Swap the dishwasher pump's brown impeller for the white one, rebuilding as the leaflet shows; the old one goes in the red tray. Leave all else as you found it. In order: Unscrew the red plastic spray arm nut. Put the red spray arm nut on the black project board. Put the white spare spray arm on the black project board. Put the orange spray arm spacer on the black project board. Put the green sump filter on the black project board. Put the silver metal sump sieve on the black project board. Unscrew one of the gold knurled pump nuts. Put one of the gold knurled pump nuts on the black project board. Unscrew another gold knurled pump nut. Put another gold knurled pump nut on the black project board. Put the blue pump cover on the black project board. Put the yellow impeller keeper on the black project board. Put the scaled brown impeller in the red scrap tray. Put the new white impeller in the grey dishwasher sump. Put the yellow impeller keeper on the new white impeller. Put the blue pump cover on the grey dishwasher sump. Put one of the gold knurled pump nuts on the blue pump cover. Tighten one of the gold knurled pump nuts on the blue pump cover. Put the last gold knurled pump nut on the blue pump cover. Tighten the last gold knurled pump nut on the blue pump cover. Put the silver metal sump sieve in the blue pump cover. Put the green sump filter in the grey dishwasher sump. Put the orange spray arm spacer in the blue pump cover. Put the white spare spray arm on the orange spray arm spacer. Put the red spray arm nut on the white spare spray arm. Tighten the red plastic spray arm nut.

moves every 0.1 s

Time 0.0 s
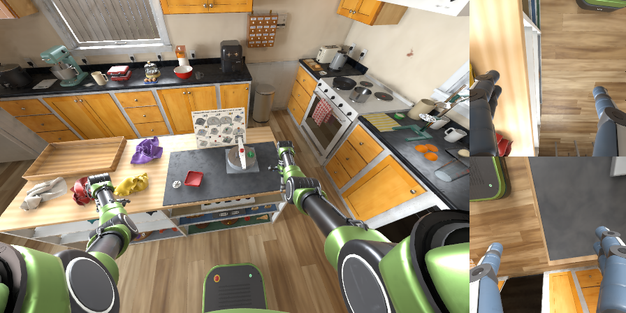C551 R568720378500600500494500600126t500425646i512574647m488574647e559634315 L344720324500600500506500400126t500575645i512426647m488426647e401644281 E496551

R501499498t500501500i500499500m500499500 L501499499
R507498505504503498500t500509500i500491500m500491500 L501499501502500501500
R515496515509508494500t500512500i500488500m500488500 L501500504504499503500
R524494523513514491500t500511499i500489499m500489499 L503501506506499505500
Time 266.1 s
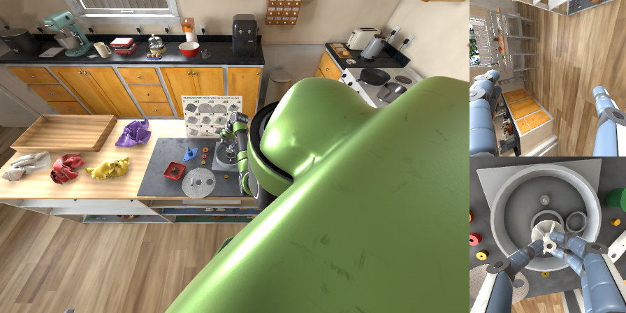C556 R491704405508600500599492494006t500488645i512511646m488511646e516656319 L362669206418557509557582494126t500575645i512426647m488426647e475660193 E446556

R503508498498500501500
R503517499497500502500
R502523499496500502500
R501524499
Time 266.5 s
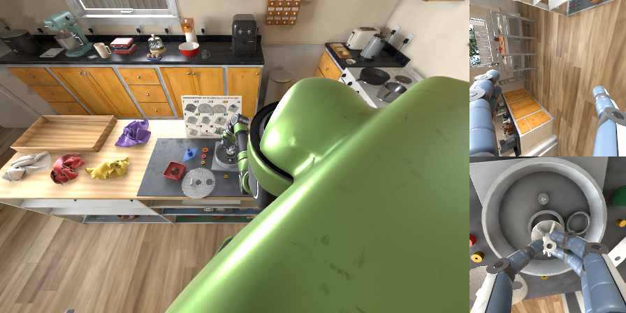C556 R491709405506600496600493494006t500488645i512511646m488511646e516655320 L362669206418557509557582494126t500575645i512426647m488426647e474660193 E446556

R500523499
R501521499
R501520499
R501519499
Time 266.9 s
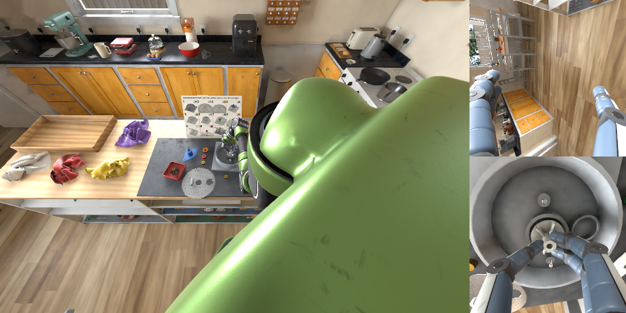C556 R491717405506600495600494494006t500488645i512511646m488511646e516655320 L362669206418557509557582494126t500575645i512426647m488426647e475660193 E446556

R500518499
R500515499t500509496m500493497 L500500499
R500510499
hold
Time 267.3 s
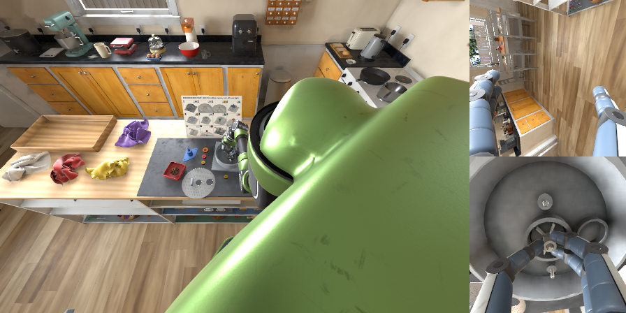C556 R491721405506600495600494494006t500488645i512511646m488511646e516655321 L362669206418557509557582494126t500575645i512426647m488426647e475660193 E446556

Rt500508497
hold
hold
Rt500504499i500497499m500496499
Rt500501500i500499500m500500501
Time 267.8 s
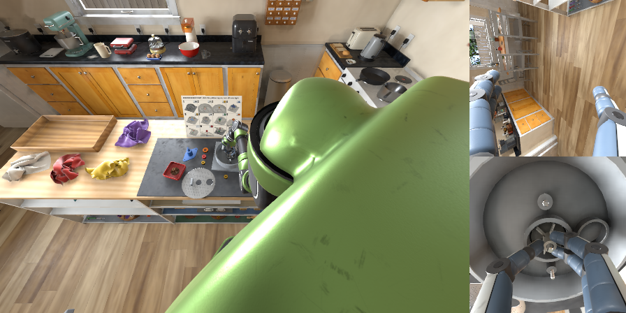C556 R491722405506600496600494494006t500488645i512512646m488511646e516655321 L362669206418557509557582494126t500575645i512426647m488426647e475660193 E446556

Rt500499500i500502500m500502500
Rt500497500i500503500m500503500
Rt500496499i500504499m500504499
Rt500495500i500505500m500505500
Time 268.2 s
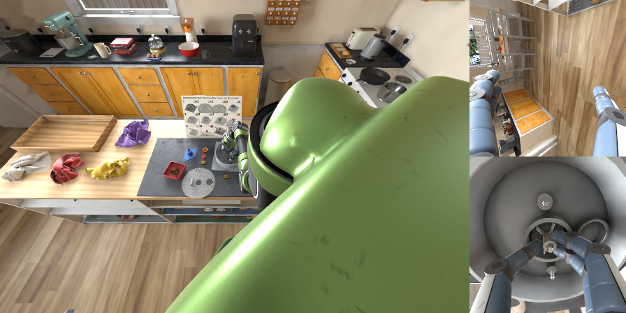C556 R491722405506600496600494494012t500485645i512514646m488514646e516655321 L362669206418557509557582494126t500575645i512426647m488426647e475660193 E446556

Rt500496500
Ri500503501m500503500
R501498499t500498500
Rm500501500
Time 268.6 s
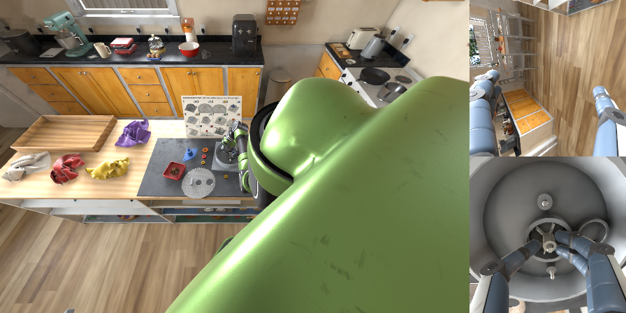C556 R491722405506600496600494494021t500480645i512518646m488519646e516655321 L362669206418557509557582494126t500575645i512426647m488426647e475660193 E446556

R500493499
R500486499
R500475499
R501465498
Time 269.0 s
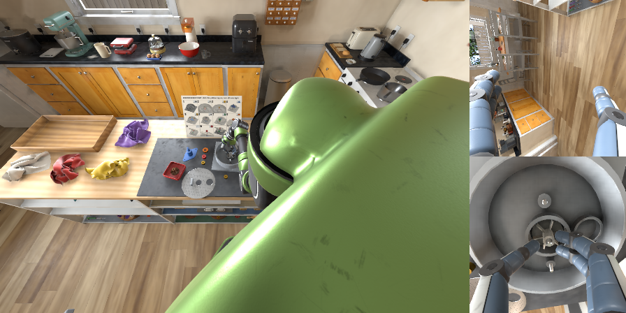C556 R491717405506600496600494494021t500480645i512519646m488519646e516655320 L362669206418557509557582494126t500575645i512426647m488426647e475660193 E446556

R508463497
R519469496500502500500
R535481494501503500500
R549491492501504501500
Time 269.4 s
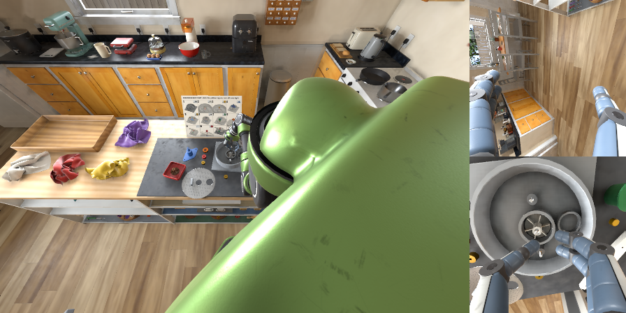C556 R498707404506600496600494492021t500480645i512519646m488519646e518656319 L362669206418557509557582494126t500575645i512426647m488426647e475660193 E446556

R560499490501505501500
R565503489501505501500
R566508489501506500500
R566510489502505500500
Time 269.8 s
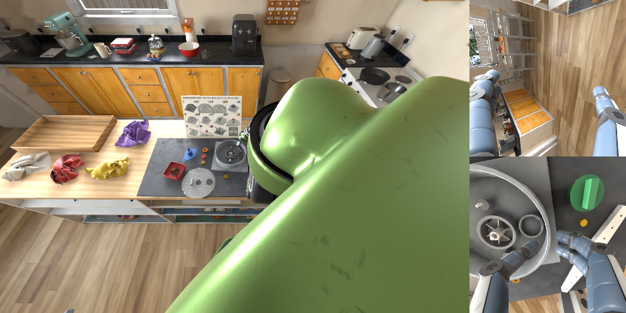C556 R518709401504600497599496486021t500480645i512519646m488519646e523657314 L362669206418557509557582494126t500575645i512426647m488426647e474660193 E446556

R561515490502505500500
R553521490502505500500
R539525492
R523526495500503499500
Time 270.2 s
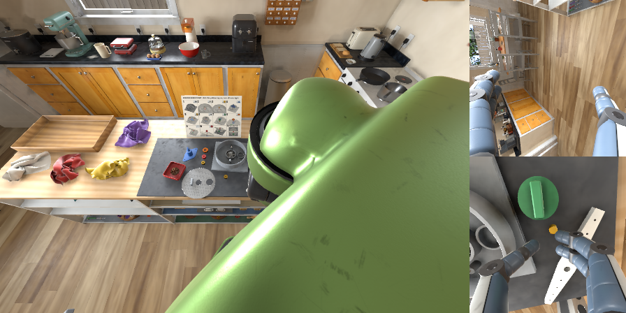C556 R535716398503600499598496481021t500480645i512519646m488519646e528658312 L362669206418557509557582494126t500575645i512426647m488426647e474660193 E446556

R511520497
hold
R501504499
R500501499501500500500
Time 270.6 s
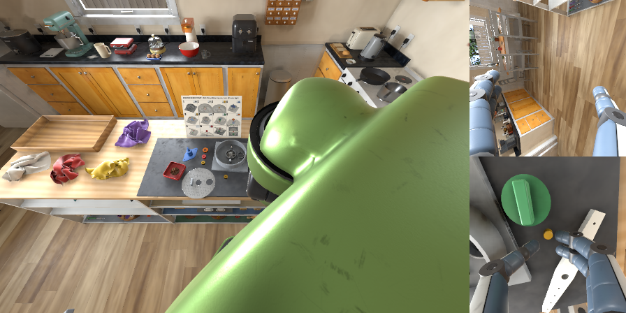C556 R536720398504600499598496480021t500480645i512519646m488519646e528658312 L362669206418557509557582494126t500575645i512426647m488426647e474660193 E446556

hold
hold
R499505498
R499511498
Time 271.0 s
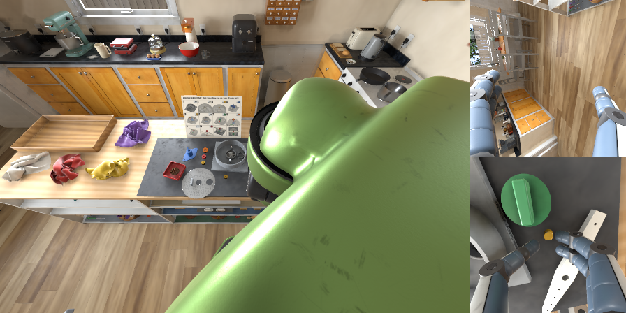C556 R536721398504600499598496480021t500480645i512519646m488519646e528658312 L362669206418557509557582494126t500575645i512426647m488426647e474661193 E446556

R499518498
R499520498
R500518498
R500513499
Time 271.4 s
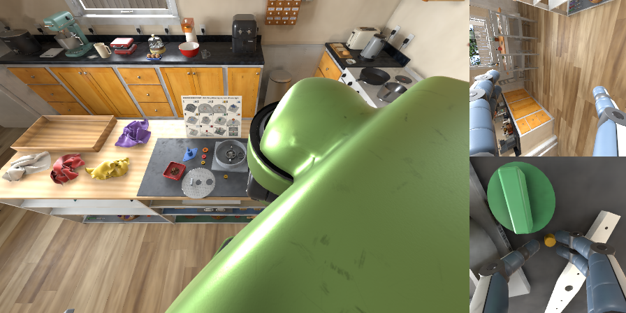C556 R536728397504600499598496480021t500480645i512519646m488519646e528658312 L362669206418557509557582494126t500575645i512426647m488426647e474660193 E446556

R500507499
R500503499
hold
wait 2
Rt500504500i500495500m500495500
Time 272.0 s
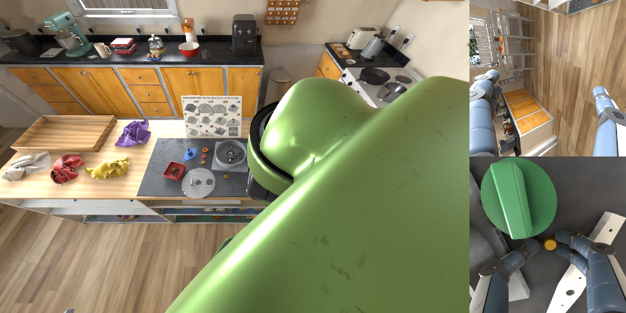C556 R536729398504600499598496480021t500480645i512519646m488519646e528658312 L362669206418557509557582494126t500575645i512426647m488426647e474661193 E446556

hold
Rt500504500i500495500m500495500
Rt500504500i500495500m500495500
Rt500504500i500495500m500495500
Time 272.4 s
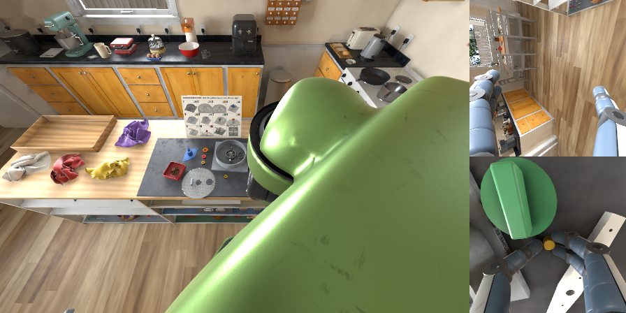C556 R536729398504600499598496480011t500484645i512513647m488513647e528658312 L362669206418557509557582494126t500575645i512426647m488426647e474660193 E446556

Rt500504500i500495500m500495500
Rt500501500i500499500m500499500
Rt500506498i500495498m500495498
Rt500512494i500491495m500491495
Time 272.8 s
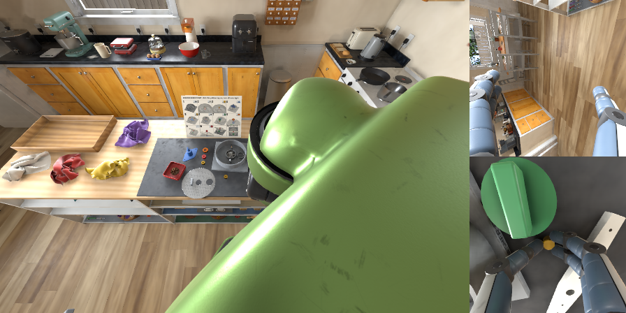C556 R536729398504600499598496480008t500486646i512511647m488511647e528658312 L362669206418557509557582494126t500575645i512426647m488426647e474661193 E446556

Rt500516492i500488494m500488494
Rt500514493m500489495
Ri500488495
R500495499m500489496
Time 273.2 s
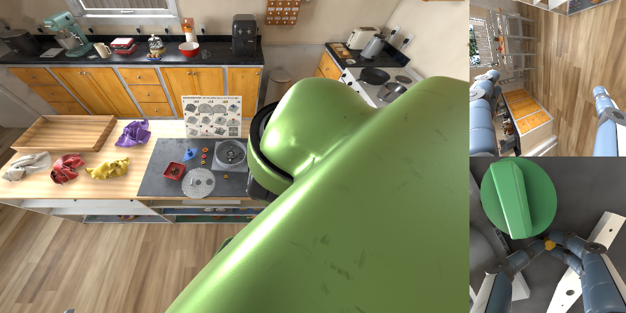C556 R536729398504600499598496480005t500488644i512511646m488510646e528658312 L362669206418557509557582494126t500575645i512426647m488426647e474660193 E446556

R500487499
R498475499500499500500
R493461500500498500500
R480455502500497500500
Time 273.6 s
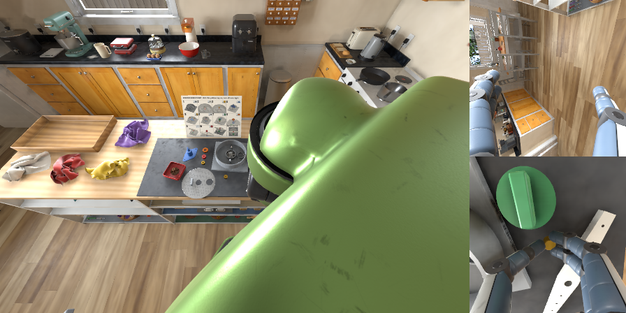C556 R535723398504600499598496481005t500488644i512511646m488510646e528658311 L362669206418557509557582494126t500575645i512426647m488426647e474660193 E446556

R463456505500496500500
R447465507500495500500
R437473509500495500500
R432481509500495500500
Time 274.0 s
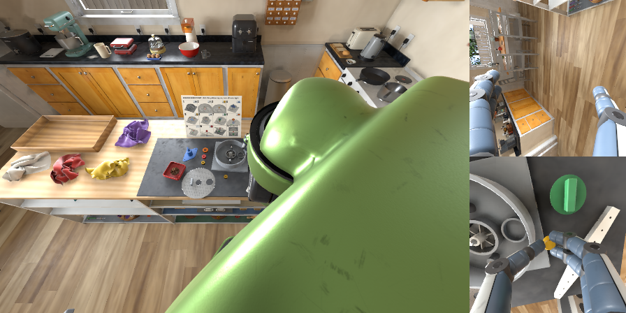C556 R521710400505600500599495486005t500488644i512511646m488510646e524658312 L362669206418557509557582494126t500575645i512426647m488426647e474661193 E446556

R430485510500495501500
R432491509500495501500
R438498508500495501500
R452506506500496501500
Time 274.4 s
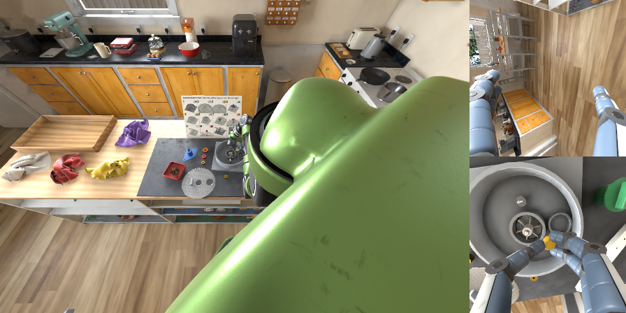C556 R498707404505600500600495491005t500488644i512511646m488510646e519657316 L362669206418557509557582494126t500575645i512426647m488426647e474660193 E446556

R469513503
R485514501
hold
R499504499501499500500
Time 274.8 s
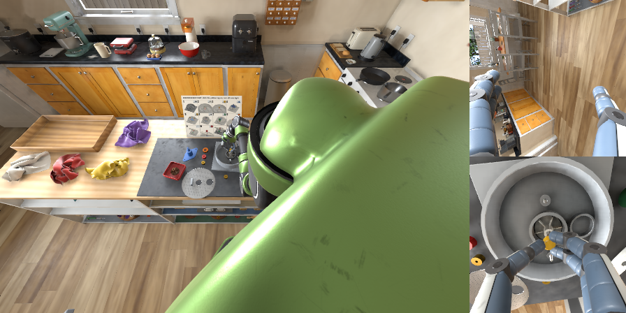C556 R490711405504600500600496493005t500488644i512511646m488510646e517656318 L362669206418557509557582494126t500575645i512426647m488426647e475660193 E446556

hold
hold
R500499499
R500500499
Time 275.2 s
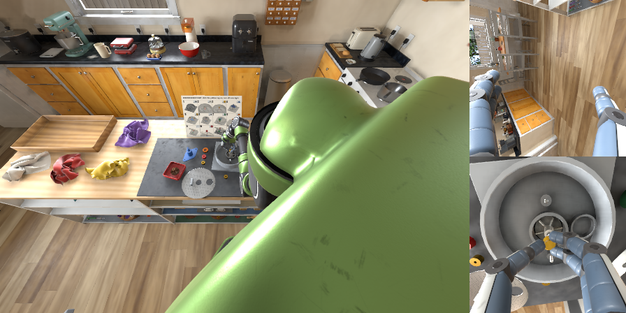C556 R490712405504600500600496494005t500488644i512511646m488510646e516656318 L362669206418557509557582494126t500575645i512426647m488426647e475660193 E446556

R501504499499500500500
R502509499498500499500
R502511499
R502512499t500512496i500487495m500488495
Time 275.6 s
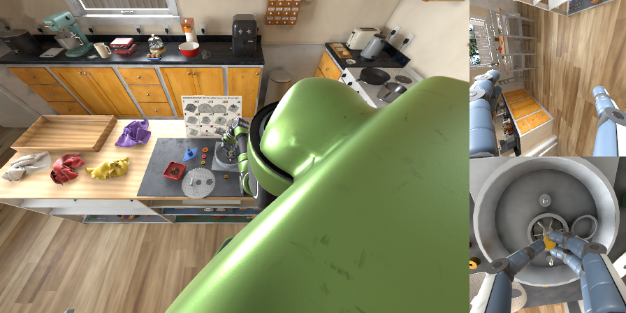C556 R491714405505600498600495494005t500488644i512511646m488510646e516656319 L362669206418557509557582494126t500575645i512426647m488426647e474660193 E446556

R501510499
R500509499
R500508499
R500507499
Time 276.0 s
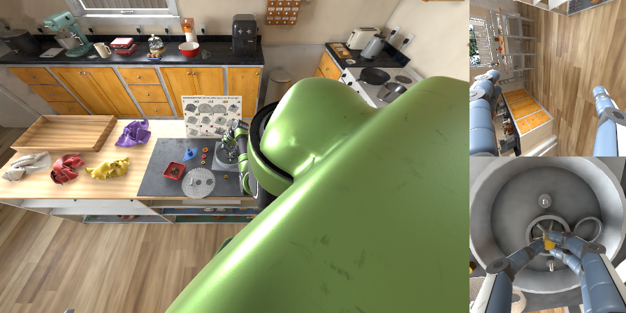C556 R491718405505600498600494494005t500488645i512510646m488509646e516656319 L362669206418557509557582494126t500575645i512426647m488426647e474660193 E446556

hold
hold
R500503500
hold
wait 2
